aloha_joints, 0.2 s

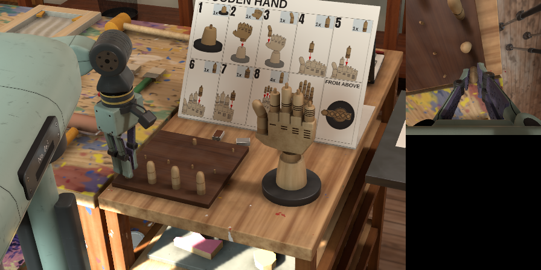R joints -43 100 74 132 72 95 32, 534 -141 43, 0 0 -100, -84 54 0, 14. Torso joints 616. Base. Camera -573 -428 799, 84 10 -53, 8 -100 -6
[-0.756, 1.751, 1.293, 2.304, 1.253, 1.652, 0.555, 0.12, 0.616, 0.000, 0.000, 0.000]

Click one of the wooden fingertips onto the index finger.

[-0.753, 1.766, 1.264, 2.290, 1.223, 1.666, 0.557, 0.00, 0.616, 0.000, 0.000, 0.000]
